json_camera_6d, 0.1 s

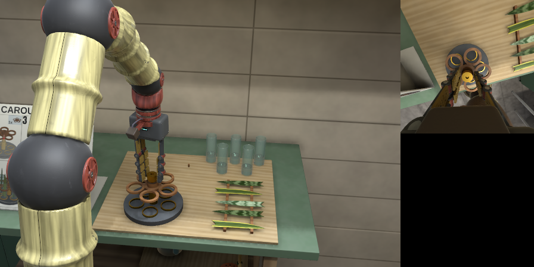R -133 109 1194, -1 88 48, 93 18 -31, 36. Camera 1665, 1 -87 -49
{"arm": {"position": [-0.133, 0.109, 1.194], "rotation": [0.358, -0.446, 0.820, 0.934, 0.177, -0.311], "gripper": 0.036}}

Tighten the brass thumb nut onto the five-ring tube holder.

{"arm": {"position": [-0.133, 0.109, 1.194], "rotation": [-0.138, -0.476, 0.869, 0.990, -0.057, 0.126], "gripper": 0.036}}
